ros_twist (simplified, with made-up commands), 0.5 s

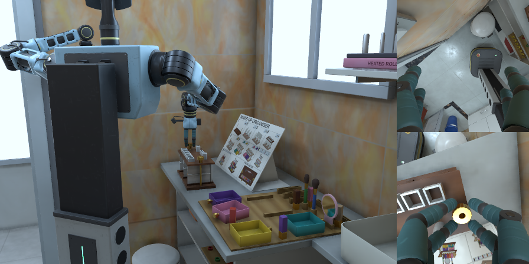R 576 -63 152, 10 5 -99, 93 36 11, 15, tips 18 -16 131, 19 16 131, -19 16 131, -19 -16 131. L 353 336 451, 0 0 -100, 0 -100 0, 112, tips 19 66 131, 19 -66 131, -19 -66 131, -19 66 131. Base. Camera -952 -696 568, 91 35 -21, 36 -93 -1

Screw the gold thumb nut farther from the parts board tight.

right_twist: {linear: {x: 0.001, y: 0.000, z: 0.001}, angular: {x: -0.06, y: 0.12, z: 0.00}}
right_gripper: {position: 0.015}
right_thumb: {thumb_x: 0.000, thumb_y: 0.000, thumb_z: 0.000}
right_index: {index_x: 0.000, index_y: 0.000, index_z: 0.000}
right_middle: {middle_x: 0.000, middle_y: 0.000, middle_z: 0.000}
right_ring: {ring_x: 0.000, ring_y: 0.000, ring_z: 0.000}
left_twist: {linear: {x: 0.000, y: 0.000, z: 0.000}, angular: {x: 0.00, y: 0.00, z: 0.00}}
left_gripper: {position: 0.112}
left_thumb: {thumb_x: 0.000, thumb_y: 0.000, thumb_z: 0.000}
left_index: {index_x: 0.000, index_y: 0.000, index_z: 0.000}
left_middle: {middle_x: 0.000, middle_y: 0.000, middle_z: 0.000}
left_ring: {ring_x: 0.000, ring_y: 0.000, ring_z: 0.000}
cmd_vel: {linear: {x: 0.000, y: 0.000}, angular: {z: 0.000}}
